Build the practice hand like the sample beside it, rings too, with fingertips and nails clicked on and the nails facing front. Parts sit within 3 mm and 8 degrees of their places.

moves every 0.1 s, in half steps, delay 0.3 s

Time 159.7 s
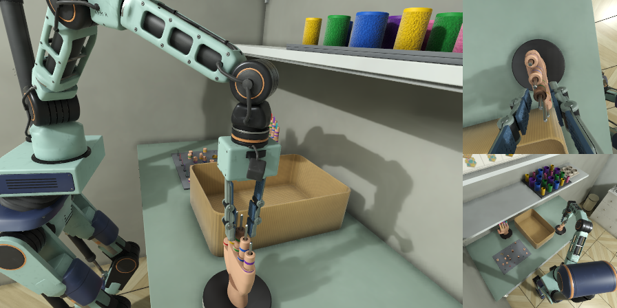C523 R512585354500600500406500466032e434488383

R500430533
R497432565
R493448597
R486468618
R480482623
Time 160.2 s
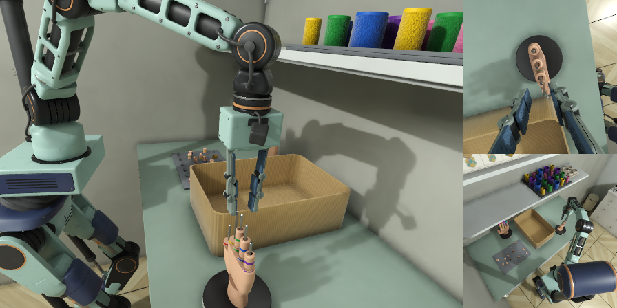C523 R512569361500600500406500466032e430481389

R476494624
R472500625
R468506624
R466510623
R464516623
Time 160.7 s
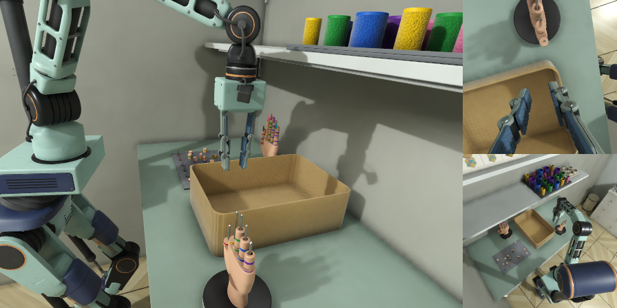C523 R506565395500600500406500466032e422470405

R462522622
R464528623
R466532621
R471536621
R473540619
